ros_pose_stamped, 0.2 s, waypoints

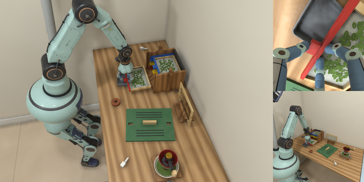R 353 138 65, 1 0 -100, 98 20 1, 30, tips 0 -27 150, 16 13 147, -17 14 147. Base. Camera 436 -863 1164, -1 63 -77, 100 1 -1
pose: {position: {x: 0.3526, y: 0.1382, z: 0.0653}, orientation: {x: 0.631, y: 0.776, z: 0.005, w: 0.005}}
gripper: {position: 0.0305}
thumb: {thumb_x: 0.0000, thumb_y: -0.0273, thumb_z: 0.1499}
index: {index_x: 0.0164, index_y: 0.0125, index_z: 0.1469}
middle: {middle_x: -0.0169, middle_y: 0.0138, middle_z: 0.1472}
base: {forward: 0.0000, left: 0.0000, turn_left: 0.000}

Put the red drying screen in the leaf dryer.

pose: {position: {x: 0.3637, y: 0.1431, z: 0.0663}, orientation: {x: 0.638, y: 0.770, z: 0.001, w: 0.014}}
gripper: {position: 0.0156}
thumb: {thumb_x: 0.0000, thumb_y: -0.0098, thumb_z: 0.1439}
index: {index_x: 0.0110, index_y: -0.0029, index_z: 0.1419}
middle: {middle_x: -0.0165, middle_y: 0.0052, middle_z: 0.1457}
base: {forward: -0.0001, left: -0.0001, turn_left: 0.000}
